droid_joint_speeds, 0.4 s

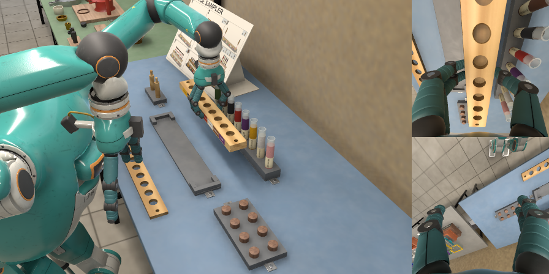R joints 38 147 11 107 -30 95 119, 328 -293 344, 0 0 -100, 0 100 0, 126, tips 0 -75 146, 12 74 147, -12 74 147. L joints 113 88 -75 118 -73 90 84, 433 267 144, 1 0 -100, 88 47 1, 43, tips 0 30 145, 12 -31 146, -12 -31 146. Torso joints 412. Base. Camera 527 -860 856, -8 81 -58, 100 9 -1

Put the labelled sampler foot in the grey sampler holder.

[0.00, 0.00, 0.00, 0.00, 0.00, 0.00, 0.00, 0.00, 0.000, 0.000, 0.000, 0.000, 0.000, 0.000, 0.000, 0.000, 0.000, -0.14, 0.15, -0.17, 0.75, -0.24, -0.38, 0.52, 0.77, 0.000, 0.000, 0.000, 0.000, 0.000, 0.000, 0.000, 0.000, 0.000, -0.001, 0.000, 0.000, 0.000]
